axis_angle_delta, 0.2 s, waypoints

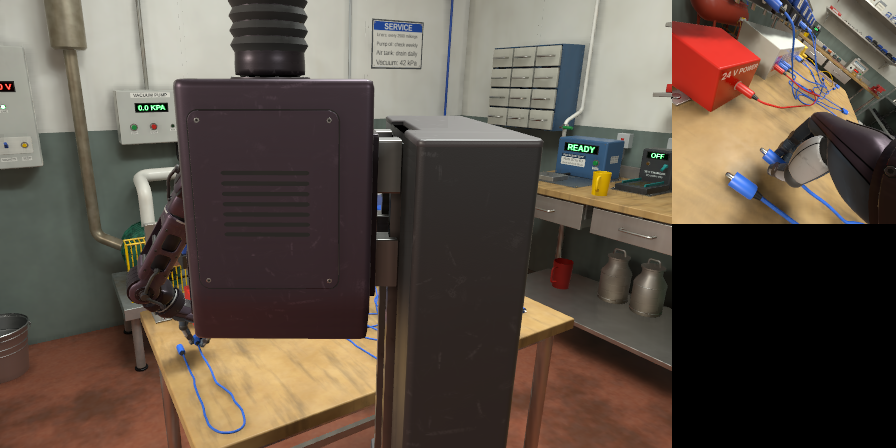R 304 -532 857, 3 -14 -99, -86 -51 5, 8, tips 14 25 105, 16 47 106, 3 46 105, -11 41 102, -23 40 92. Base. Camera -9 441 1414, 0 -96 -28, -100 -1 0

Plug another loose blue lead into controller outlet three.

position: -0.1 4.4 2.7; rotation: 0.35 -0.54 0.77 7.8; gripper: 0.0; thumb: 0.1 2.0 -0.8; index: 0.0 -1.4 -0.5; middle: 0.1 -0.6 -0.3; ring: 0.0 -0.1 -0.1; little: 0.0 0.0 0.0
base: 0.0 0.0 0.0
